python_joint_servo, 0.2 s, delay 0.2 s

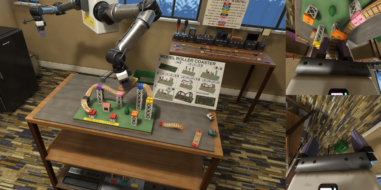R joints 35 66 -39 127 73 -100 50, 385 -339 208, 0 0 -100, 0 -100 0, 94. L joints 42 114 -77 102 92 -71 -28, 169 709 215, -28 13 -95, -32 -95 -3, 32. Torso joints 420. Base. Camera 604 1459 782, -48 -66 -58, -83 55 6
right.servo_j([0.607, 1.152, -0.683, 2.223, 1.277, -1.749, 0.879])
right.gripper.move(0.094)
left.servo_j([0.735, 1.993, -1.346, 1.774, 1.600, -1.232, -0.481])
left.gripper.move(0.032)
torso.move(0.420)
base.move(0.000, 0.000, 0.000)

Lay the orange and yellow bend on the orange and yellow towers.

right.servo_j([0.606, 1.153, -0.684, 2.223, 1.276, -1.748, 0.879])
left.servo_j([0.662, 1.813, -1.376, 1.367, 1.554, -1.255, -0.681])
left.gripper.move(0.000)
